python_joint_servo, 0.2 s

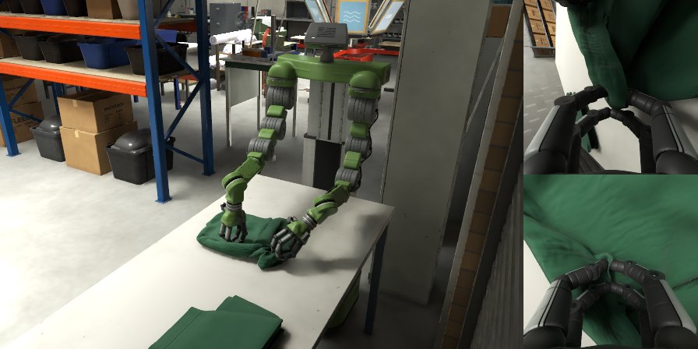R joints -12 44 19 29 143 109 -1, 669 -81 779, 4 -2 -100, -92 38 -4, 0, tips 19 -10 144, 18 5 142, -18 5 142, -18 -5 142. L joints 5 3 34 64 54 -72 -24, 690 123 810, 65 -44 -62, -52 35 -78, 1, tips 18 12 143, 18 -6 141, -18 -5 141, -18 6 141. Torso joints 637. Base. Camera 1835 730 1702, -79 -46 -41, -51 86 1
right.servo_j([-0.206, 0.771, 0.327, 0.506, 2.503, 1.909, -0.014])
right.gripper.move(0.000)
right.move_thumb(0.019, -0.010, 0.144)
right.move_index(0.018, 0.005, 0.142)
right.move_middle(-0.018, 0.005, 0.142)
right.move_ring(-0.018, -0.005, 0.142)
left.servo_j([0.079, 0.052, 0.597, 1.120, 0.940, -1.258, -0.422])
left.gripper.move(0.001)
left.move_thumb(0.018, 0.012, 0.143)
left.move_index(0.018, -0.006, 0.141)
left.move_middle(-0.018, -0.005, 0.141)
left.move_ring(-0.018, 0.006, 0.141)
torso.move(0.637)
base.move(0.000, 0.000, 0.000)

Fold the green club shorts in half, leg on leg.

right.servo_j([-0.209, 0.754, 0.343, 0.516, 2.496, 1.922, -0.017])
right.move_thumb(0.019, 0.014, 0.131)
right.move_index(0.018, -0.023, 0.123)
right.move_middle(-0.018, -0.023, 0.124)
right.move_ring(-0.018, 0.023, 0.124)
left.gripper.move(0.000)
left.move_thumb(0.018, -0.009, 0.134)
left.move_index(0.018, 0.018, 0.128)
left.move_middle(-0.018, 0.018, 0.128)
left.move_ring(-0.018, -0.017, 0.128)
